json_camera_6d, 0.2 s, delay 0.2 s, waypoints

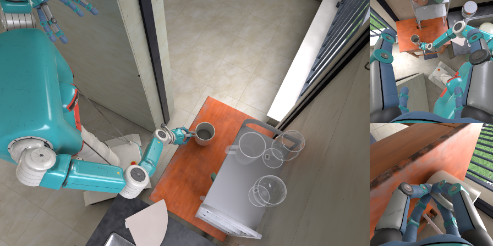R 16 62 1390, 64 -5 77, 76 -10 -64, 7, tips 0 -9 121, 10 0 122, 0 11 123, -8 0 121. L -289 -252 701, 49 61 62, 0 71 -70, 126, tips 0 73 123, 73 0 123, 0 -73 123, -73 0 123. Camera 2153, -1 -37 -93
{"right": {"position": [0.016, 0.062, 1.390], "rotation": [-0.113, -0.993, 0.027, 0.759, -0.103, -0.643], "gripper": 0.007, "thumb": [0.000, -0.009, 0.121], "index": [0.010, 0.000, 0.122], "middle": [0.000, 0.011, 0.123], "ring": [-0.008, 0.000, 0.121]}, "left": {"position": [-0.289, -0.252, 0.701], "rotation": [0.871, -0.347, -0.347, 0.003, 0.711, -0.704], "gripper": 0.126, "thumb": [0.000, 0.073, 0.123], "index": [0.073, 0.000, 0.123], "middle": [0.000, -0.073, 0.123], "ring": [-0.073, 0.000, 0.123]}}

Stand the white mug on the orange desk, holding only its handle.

{"right": {"position": [0.015, 0.067, 1.402], "rotation": [-0.112, -0.994, 0.017, 0.760, -0.097, -0.643], "gripper": 0.000, "thumb": [0.000, 0.002, 0.114], "index": [-0.014, 0.004, 0.104], "middle": [0.001, -0.016, 0.099], "ring": [0.010, 0.004, 0.109]}, "left": {"position": [-0.290, -0.253, 0.701], "rotation": [0.870, -0.348, -0.348, 0.003, 0.711, -0.703], "gripper": 0.126, "thumb": [0.000, 0.073, 0.123], "index": [0.073, 0.000, 0.123], "middle": [0.000, -0.073, 0.123], "ring": [-0.073, 0.000, 0.123]}}
